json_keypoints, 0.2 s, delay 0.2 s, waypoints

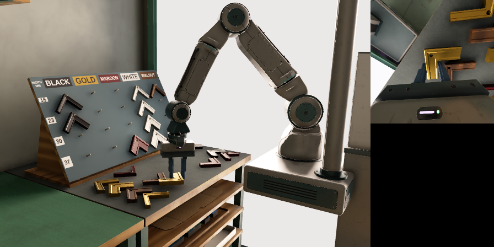R 393 266 29, 0 0 -100, 69 72 1, 29. Camera -277 1203 449, 55 -81 -20, -82 -57 1
{"arm": {"points": [392.7, 266.0, 149.1, 376.2, 248.7, 29.0, 410.0, 284.2, 29.2]}}

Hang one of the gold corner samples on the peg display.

{"arm": {"points": [406.2, 270.1, 185.6, 415.2, 261.7, 65.8, 423.7, 279.7, 66.8]}}
